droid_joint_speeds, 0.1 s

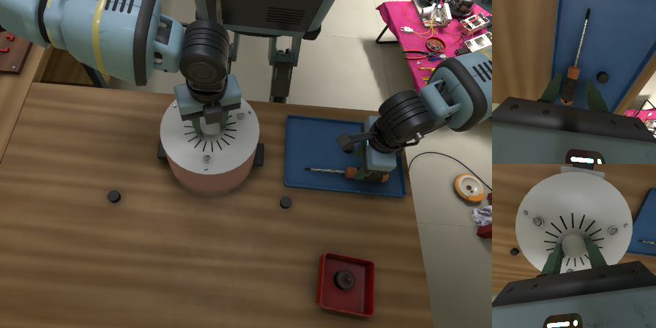R joints 119 30 -103 121 -89 79 -111, 382 -89 148, 0 0 -100, -36 93 0, 43. L joints 111 56 -109 121 79 -74 155, 404 258 68, 0 0 -100, -100 2 0, 46. Torso joints 446. Base. Camera 718 -31 730, -40 4 -92, -7 100 7

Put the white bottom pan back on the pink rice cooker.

[0.00, 0.02, 0.00, 0.01, -0.01, -0.01, -0.01, 0.42, 0.00, 0.00, 0.00, 0.00, 0.00, 0.00, 0.00, 0.59, 0.000, 0.000, 0.000, 0.00]
